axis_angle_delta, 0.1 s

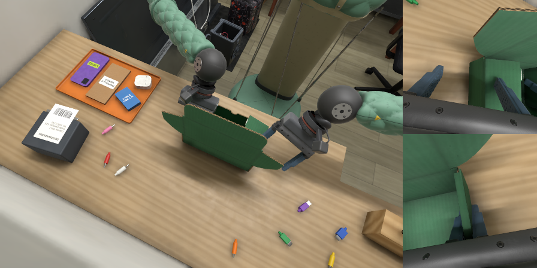R 736 -167 23, 53 5 -85, 12 -99 2, 9. L 713 90 87, 53 -27 -80, -6 -96 28, 94. Base. Camera 1015 2 677, -38 -17 -91, -52 85 6

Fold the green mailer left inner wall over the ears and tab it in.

right position: 0.1 0.0 -0.4; rotation: -0.39 -0.92 0.04 1.2; gripper: 0.7
left position: 0.3 -2.9 0.0; rotation: 0.79 -0.35 0.51 2.6; gripper: 8.6
